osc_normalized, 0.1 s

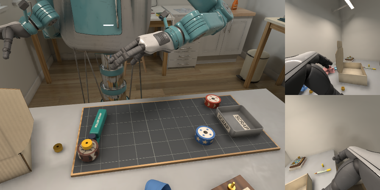R 376 -274 213, 84 -8 -53, -10 -100 0, 96, tips 15 -12 123, 21 106 124, 4 106 125. L 396 169 226, 5 -75 -66, -88 28 -38, 96, tips 15 12 123, 21 -106 124, 4 -106 125. Base. Camera 865 285 451, -81 -11 -58, -14 99 1

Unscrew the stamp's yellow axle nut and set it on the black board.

[0.000, 0.000, 0.000, 0.000, 0.000, 0.000, -1.00, 0.000, 0.000, 0.000, 0.000, 0.000, 0.000, 0.000, 0.000, 0.000, 0.000, 0.000, 0.000, 0.000, 0.000, 0.000, -1.00, 0.000, 0.000, 0.000, 0.000, 0.000, 0.000, 0.000, 0.000, 0.000, 0.047, -0.101, 0.002]
